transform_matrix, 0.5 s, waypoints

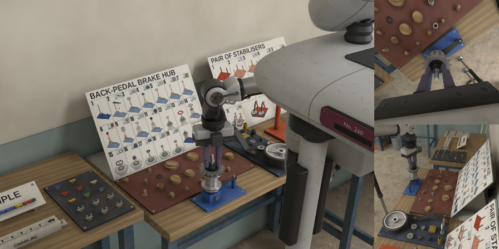R 606 10 133, 0 0 -100, -33 -94 0, 24. Camera -442 791 948, 74 -49 -47, -55 -84 1
matrix: 0.944 -0.330 -0.003 0.606 -0.330 -0.944 0.001 0.010 -0.003 0.000 -1.000 0.133; gripper: 0.024

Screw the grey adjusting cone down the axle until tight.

matrix: 0.724 0.690 -0.003 0.606 0.690 -0.724 -0.002 0.010 -0.004 -0.001 -1.000 0.133
